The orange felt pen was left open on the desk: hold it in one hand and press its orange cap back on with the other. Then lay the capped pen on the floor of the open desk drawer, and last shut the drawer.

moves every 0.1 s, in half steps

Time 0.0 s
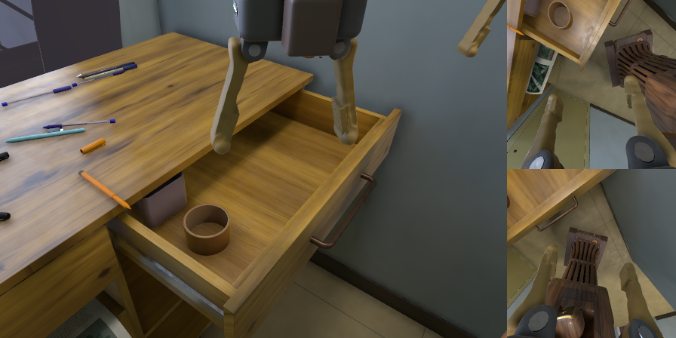C538 R593548376500600500599499516100e666498353 L511549318501600500599499515100e575465285

R502500496 L502500498
R498500496500500502500 L492500503500498500500
R489504495501502506494 L481506512502496502495
R477510495501502512500 L461516529504490503500
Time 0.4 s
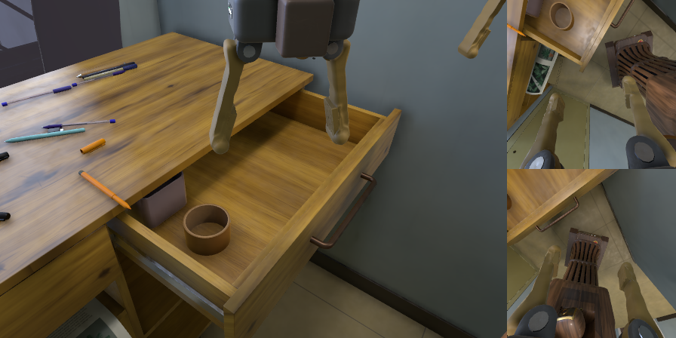C538 R592548376498600500599501515094e666499353 L509550320501600500599499517095e574465286

R463518492502504520492 L441528547509484505497
R446524490505506528500 L423536564511478507500
R434532490506508536493 L412540573511474507496
R424536489507508539500 L406542576511474509500e411536599
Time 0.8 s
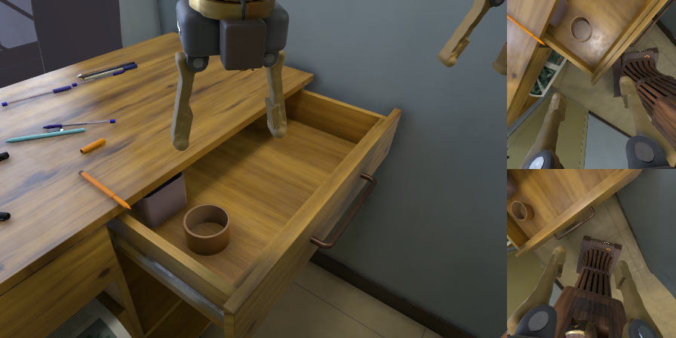C538 R583553374482598504598518512079e667501355 L496556331497600505595501530088e562466295

R420538489507508543492 L405542578513474508496e413546597
R418536490507508543500 L405542578513474508500
R420536489507508543493 L407542580513474508497
R420536489507508543500 L407542580513474508500
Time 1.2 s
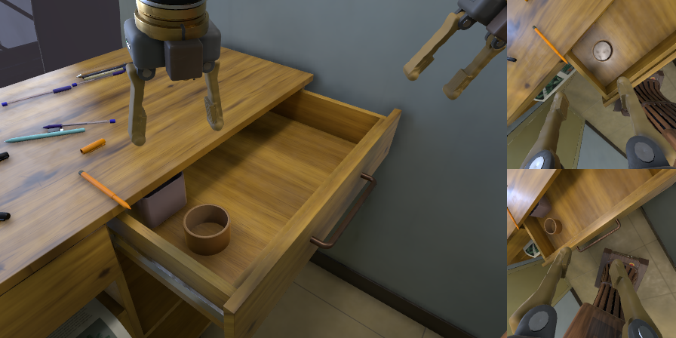C538 R568560373457590509590542508064e667507357 L479564345491599511589503545081e548472308

R420536487507508545492 L407542580513474508496
R420536487507510545500 L405542578513474508500
R420536487507510545493 L405542578513474508496
R420536487507508543500 L407542578513474508500
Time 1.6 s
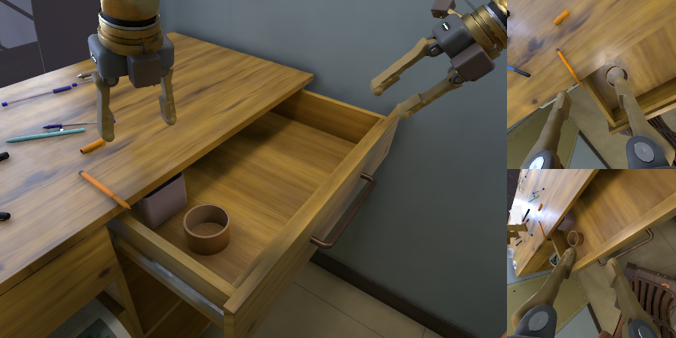C538 R554566372436575516576564506049e665512359 L462572359485598516581503559073e534482318

R420538485507508543492 L407542580513474508496e434606570
R422538485507508543500 L409542579513474510500e436616568
R422538485505508544493 L407542578513474510497e432626558
R422538485505508544500 L408542575515474508500e429634547
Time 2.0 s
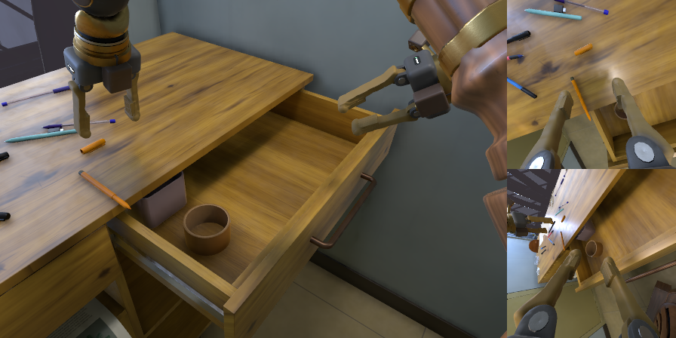C538 R540573370419555521557582505035e659523362 L445580374477596519570503571066e523498326

R422538487507508543495 L410542573515474508500e422646536
R428534488507508541500 L425546563513478507500e424644521
R441530491506508536500 L441548549509482507500
R455522493505508528500 L465544530507488505500
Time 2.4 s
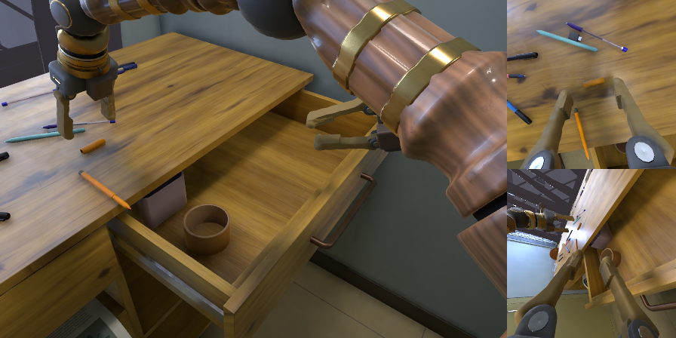C538 R527579368410534526537593506030e652550362 L431588385471593521560501580066e511517330

R469516494504506520500 L485536512504494503497
R483508496503504512500 L500522500
hold
L505500493
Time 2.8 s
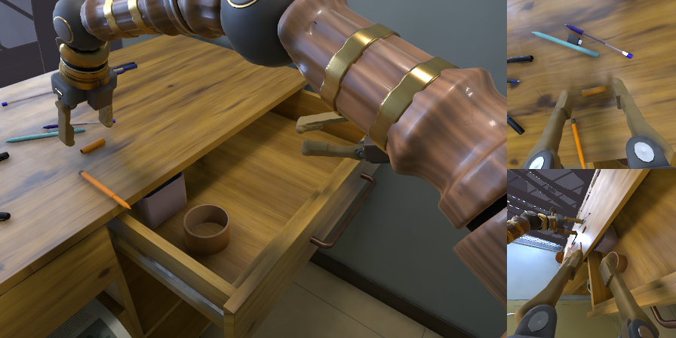C538 R524580368408528529531595507030e649561359 L430592386470593521559500581063e508524330

hold
hold
hold
hold
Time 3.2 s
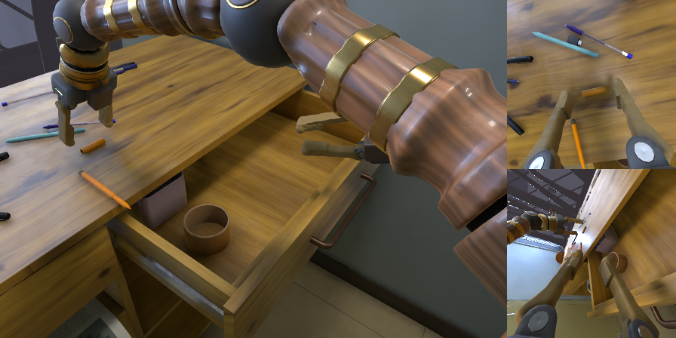C538 R524580368408527529531595507030e649561359 L430592387470593522559500581063e508524330

hold
hold
L507496491
R501498494 L507496489
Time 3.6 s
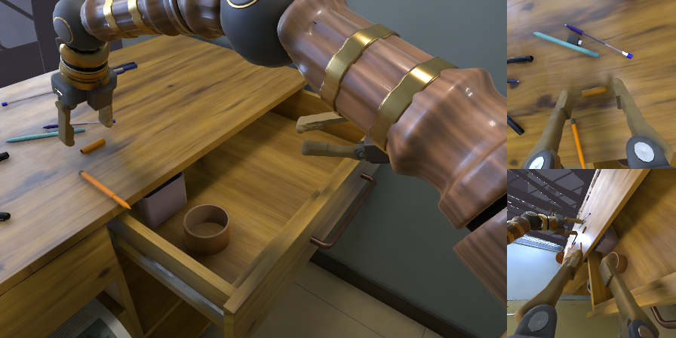C538 R524580368408527529531595507030e649561359 L430592386470593522559500581063e508524330

hold
L507496491
hold
hold
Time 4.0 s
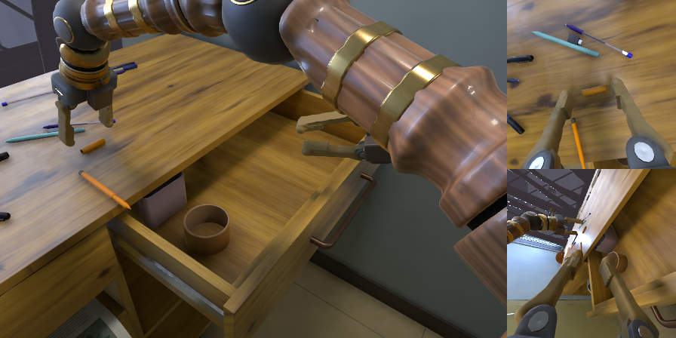C538 R524580368408527529531595507030e649561359 L430592386470593522559500581063e509523330

hold
L505500493
L505504493
L503508494
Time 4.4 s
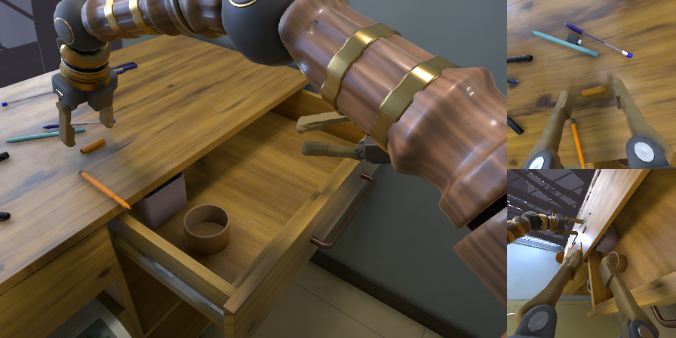C538 R524580368408527529531595507030e649561359 L430593386470593522559500581063e509524330

L503510494
L503510496
L505510493
L505510493
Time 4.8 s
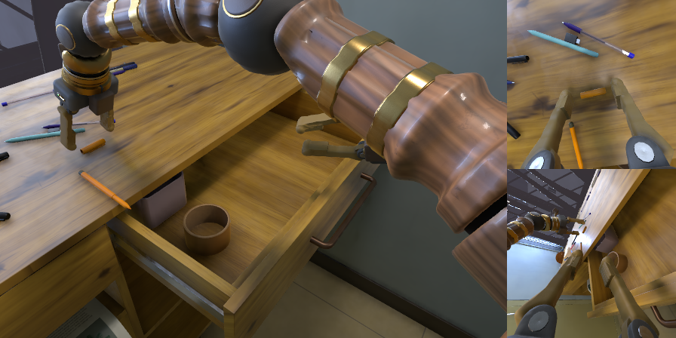C538 R524580368408527529531595507030e649561359 L430595387470593522559500581063e508526330

L505508491
L505508491
L507510491
L507510491
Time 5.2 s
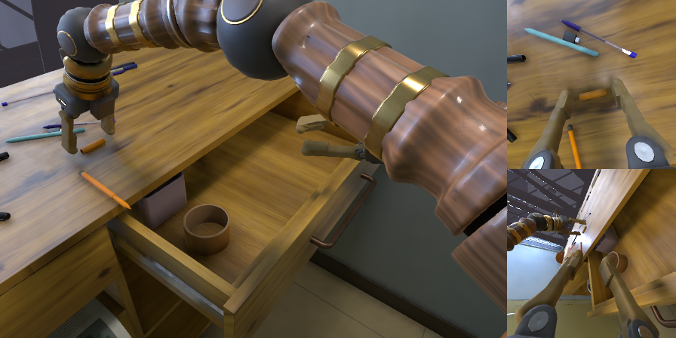C538 R524580368408527529531595507030e649561359 L430597387470593522559500581063e507527330

L507510491
L507510491
L507510491
L507510491
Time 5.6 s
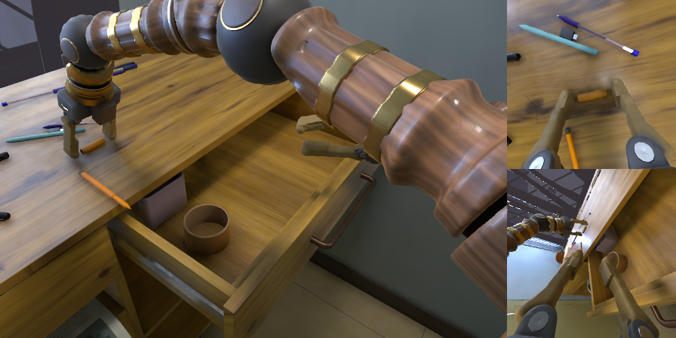C538 R524580368408527529531595507030e649561359 L430599387470593522559500581063e507528330

L505508491
L505508491
R502498498 L507496491
hold
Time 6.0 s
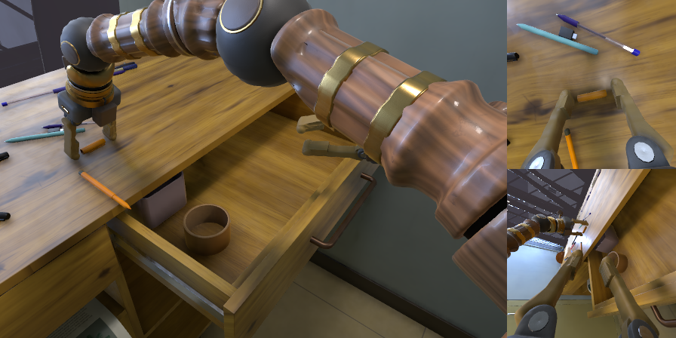C538 R524580368408527529531595507030e649561359 L430600387470593522559500581063e507529330

hold
hold
hold
hold
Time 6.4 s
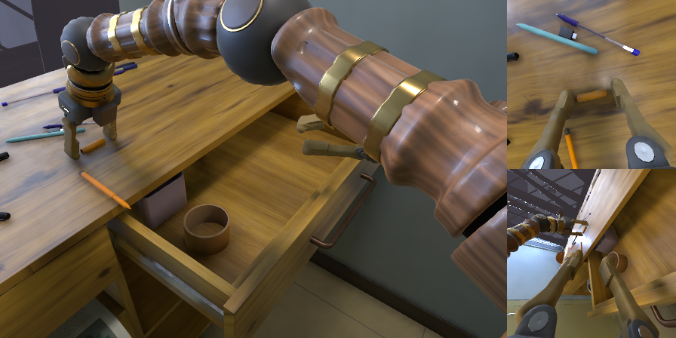C538 R524580368408527529531595507030e650561359 L430600387470593522559500581063e507529330

L505498491502500502493
L505500491502500502487
hold
L505500489500500500490
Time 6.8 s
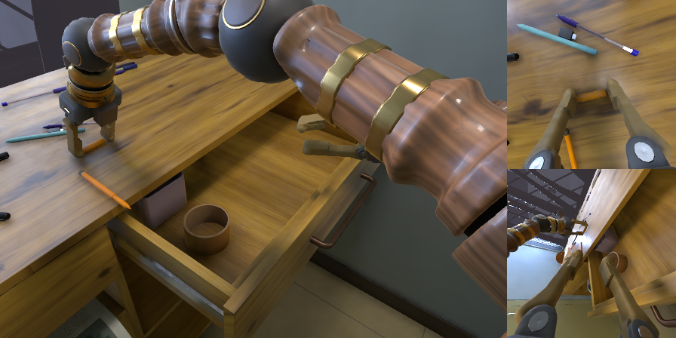C538 R524580368408527529530595507030e650561359 L430600387470593522559500581048e508528330

hold
hold
hold
hold
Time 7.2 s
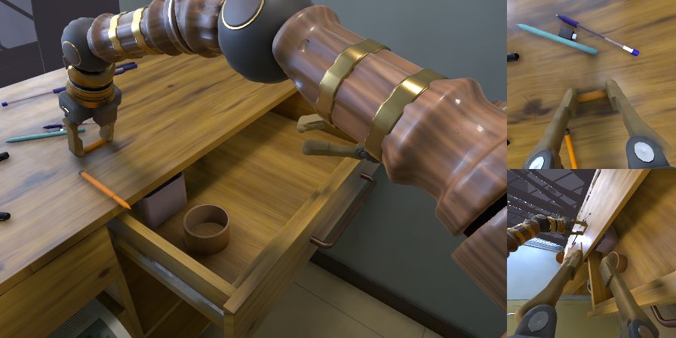C538 R524580368408527529531595507030e650561359 L430600387470593522559500581046e508528330

hold
L505490491
L507476491
L515454490500498498500
